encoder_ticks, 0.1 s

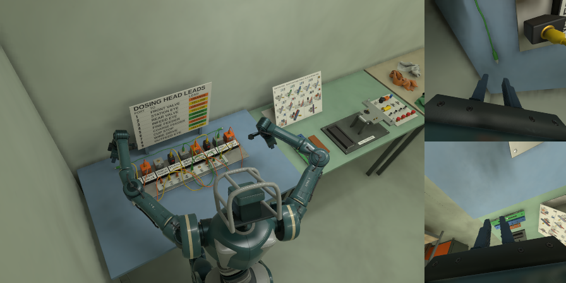R joints 127 41 -115 91 -83 105 -55, 491 -309 209, 6 -42 -91, 99 12 1, 20. L joints 96 43 -87 38 -112 91 -108, 601 541 112, 8 33 -94, -98 20 -2, 31. Torso joints 308. Base. Camera -415 289 1451, 61 -18 -77, -20 -98 7
3494,2513,739,3083,1100,3244,1418,20,3137,2535,1060,2475,778,3080,816,31,308,0,0,2048

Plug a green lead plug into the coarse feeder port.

3494,2513,739,3084,1100,3244,1419,20,3093,2524,1060,2459,783,3034,826,31,309,0,0,2048
